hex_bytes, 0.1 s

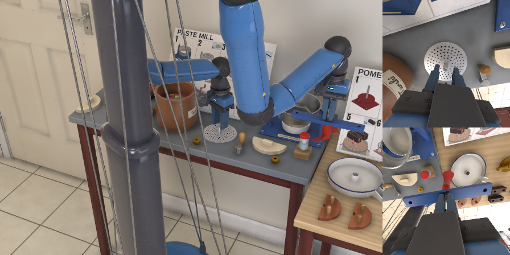R 400 878 1349, 0 100 -1, 90 0 -43, 9. L 75 1038 1558, 0 100 0, 63 0 -77, 33. Base. Camera 1087, -2 56 83, 100 3 0

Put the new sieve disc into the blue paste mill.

800800800800800800FFF8007FB856800800800A66800800800
